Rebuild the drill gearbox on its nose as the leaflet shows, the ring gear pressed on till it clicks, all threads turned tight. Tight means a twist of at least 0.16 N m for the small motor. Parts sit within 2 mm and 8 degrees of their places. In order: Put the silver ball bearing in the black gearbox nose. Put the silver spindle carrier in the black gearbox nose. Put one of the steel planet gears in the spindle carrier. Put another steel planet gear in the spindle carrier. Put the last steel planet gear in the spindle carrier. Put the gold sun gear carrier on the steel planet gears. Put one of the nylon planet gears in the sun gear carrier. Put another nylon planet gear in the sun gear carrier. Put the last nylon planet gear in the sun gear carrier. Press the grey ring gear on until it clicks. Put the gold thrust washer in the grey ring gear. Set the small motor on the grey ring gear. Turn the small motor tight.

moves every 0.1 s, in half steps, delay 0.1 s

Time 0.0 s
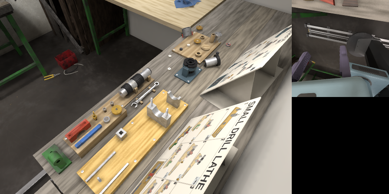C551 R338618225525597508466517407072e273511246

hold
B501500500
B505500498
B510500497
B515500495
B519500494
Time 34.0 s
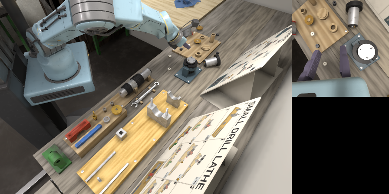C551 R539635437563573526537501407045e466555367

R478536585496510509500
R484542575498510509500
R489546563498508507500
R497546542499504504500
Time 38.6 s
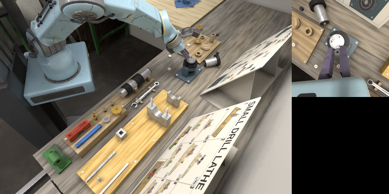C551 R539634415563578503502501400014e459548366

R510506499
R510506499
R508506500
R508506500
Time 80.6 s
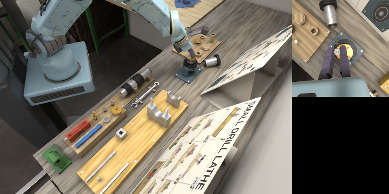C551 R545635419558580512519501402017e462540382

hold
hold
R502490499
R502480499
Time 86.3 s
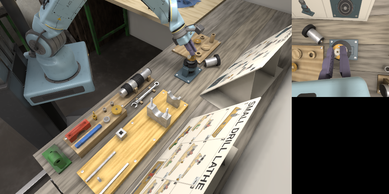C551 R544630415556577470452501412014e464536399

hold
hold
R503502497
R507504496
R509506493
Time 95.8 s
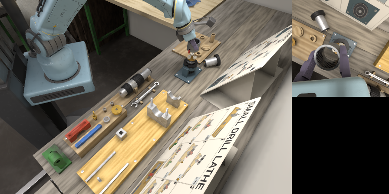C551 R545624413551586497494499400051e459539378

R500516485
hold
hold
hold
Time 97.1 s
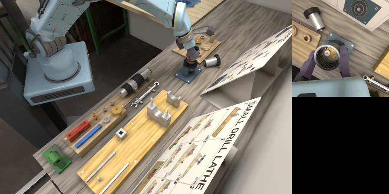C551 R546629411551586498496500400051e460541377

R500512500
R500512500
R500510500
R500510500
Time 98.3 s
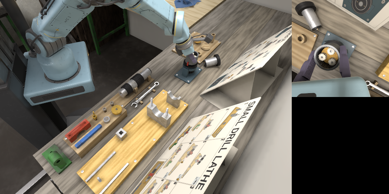C551 R546637411551586498496500400051e464544378

R500506500e504508493
R500500500e500500500
hold
hold
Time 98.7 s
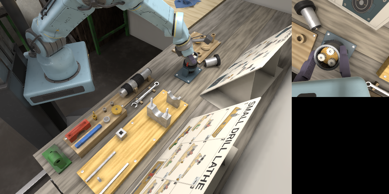C551 R545638411551586498496501400051e464544378

hold
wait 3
R500504500502500501500
R500508500
R500512500
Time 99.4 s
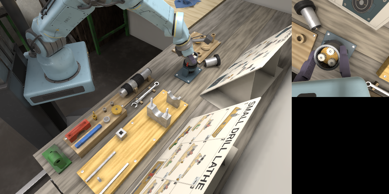C551 R545638411551586499496501400051e464544377

R500516500
R500520500
R500524500
R500526500
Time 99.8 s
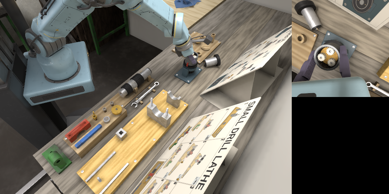C551 R545638411552586500496502400051e464545377

R502500499500500500500
R502500499499500502500
hold
R501502502
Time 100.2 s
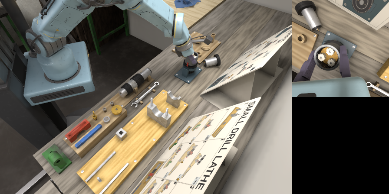C551 R545638411551586500496502400051e464544377

hold
hold
R500500500
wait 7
R500500500500500500510
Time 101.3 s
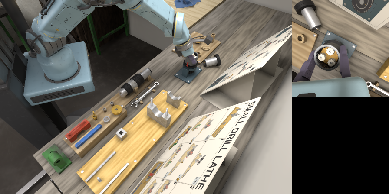C551 R545638411551586500496502400051e464544378

R500500500500500500506
hold
hold
hold
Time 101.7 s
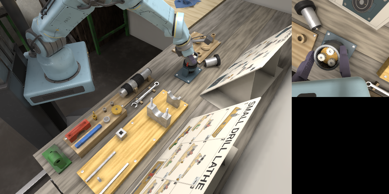C551 R545638411551586499496502400057e464544378

R500494500
R499484498
R499474498498500501500
R499468496
R499474498
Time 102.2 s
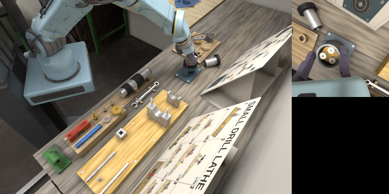C551 R545634411551586499496501400057e462542378

hold
hold
hold
R500500500
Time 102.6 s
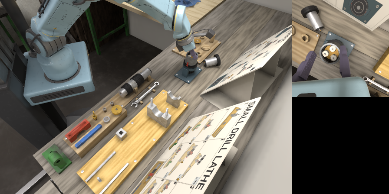C551 R545631411551586499496501400057e461541378

R501500502500500500481
R499500504
R498500509
R497500511
R496500509
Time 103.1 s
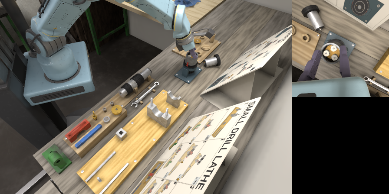C551 R545631412551586499496501400038e461541378

hold
hold
R500504500
R500510500
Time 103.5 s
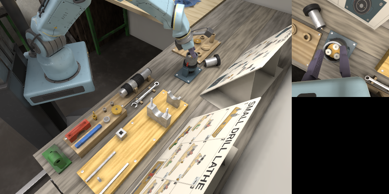C551 R545631413551586499496501400038e461540379

R500512500
R501514502
R501518502
R501524502
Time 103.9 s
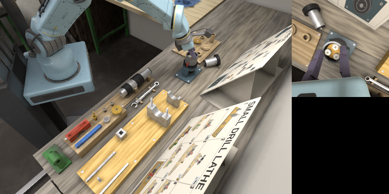C551 R545632413552586499496501400038e461540380

R501528502
R501532502
R501538502
R501542502
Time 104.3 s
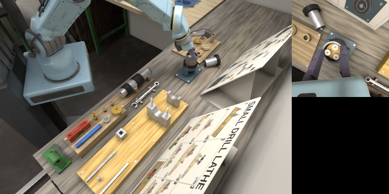C551 R545632413553585499496501400038e462540380

R504504501500500500500
R502504501501500504500
hold
hold
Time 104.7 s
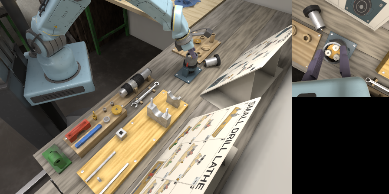C551 R545632413552585499496501400038e461540381

hold
hold
R498498501501500504511
R499488504
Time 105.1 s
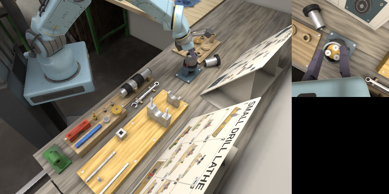C551 R545632413551586499496501400040e461540380

R503478518500498500500
R509474539499496498500
R516484564501490498500
R519498582503486495500e526512528
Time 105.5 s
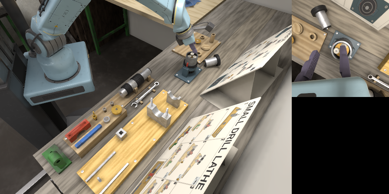C551 R547628421552586501500502400049e462539384

R521510592502482491500e534520532
R522518595501480489500e537524537
R524524595501480489500e540530539
R524528593501478489500
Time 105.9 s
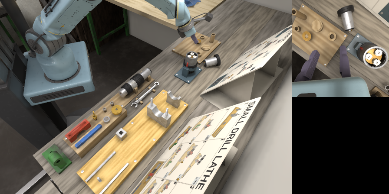C551 R551631441557582510513502401049e470545391

R523534591503478489500
R524538587503480489500
R524544578501482489500
R523546568500486492500e541556528
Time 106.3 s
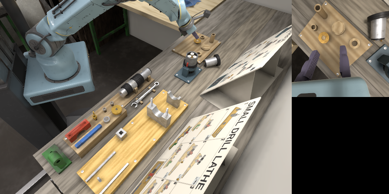C551 R556639460561577520529502404049e479554400

R519546547500492494500
R514542527501494496500
R508524512
hold
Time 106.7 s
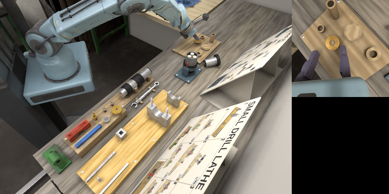C551 R559647467562575523533501406049e484562403

R500500500
hold
R502502501
R512514505
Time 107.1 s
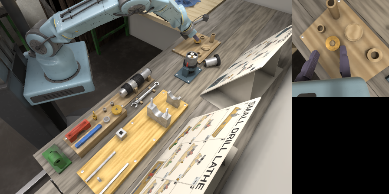C551 R560648467562575523533501406049e485563403

R524528510
R526534511
R521524509
R512514505
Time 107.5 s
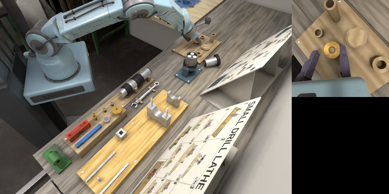C551 R564653469562575523533501406049e488569407

hold
hold
hold
R500500500500500500487
hold
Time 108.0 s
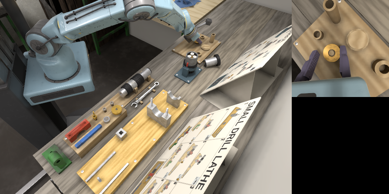C551 R565654470562575523533501406049e488570407

hold
hold
R500500500500500500493
hold
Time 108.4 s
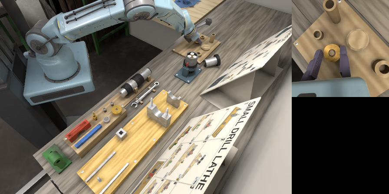C551 R565654470562575523533501406040e488570407

hold
R499494498
R499484496
R494466485500502500500
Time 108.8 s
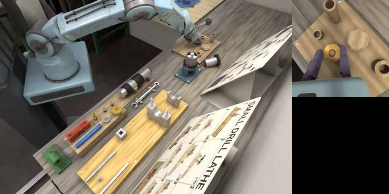C551 R565653469562575523533501406039e488569407

R489452468501506502500e477458477
R480442443501510502500e468446461
R473444425501512502500
R468444413500514500500
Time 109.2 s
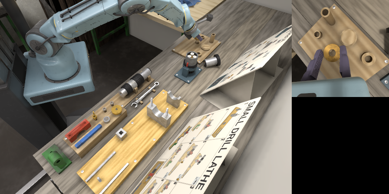C551 R563644463562575521529502404039e484561402

R467452410498516501500
R467456405499518502500e446444457
R465458404501520502500e446448455
R464464402500518500500
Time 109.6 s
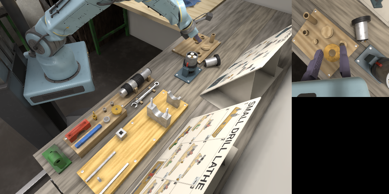C551 R555633443564576513518501402039e473548392

R464470402500516500500
R468482407500514500500
R470494415500512500500
R477512440500508500500e480500464
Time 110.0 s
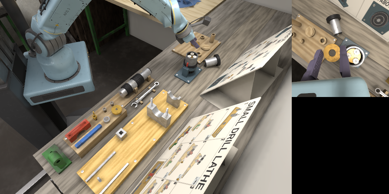C551 R547627420565576504505502400039e459537382

R488522464
R496516485
hold
hold
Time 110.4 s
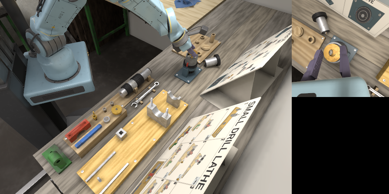C551 R545630413565576503502502400039e458539378

hold
R500502500
R499506498497500497500
R499508498494500493500
R500508500
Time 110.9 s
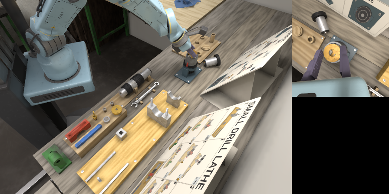C551 R545631412566575502502500400039e459540376

R500510500499500496500
R500508500499500498500
R500500500
hold
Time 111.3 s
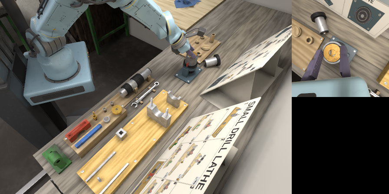C551 R545632412568573501502500400039e460541375

hold
hold
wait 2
R500500500500500500513
hold
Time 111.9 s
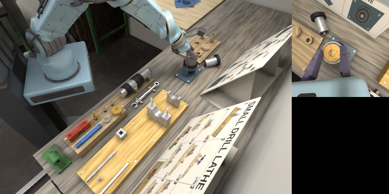C551 R545632413568573501502499400039e460541376

hold
hold
hold
R499494498
R501484498
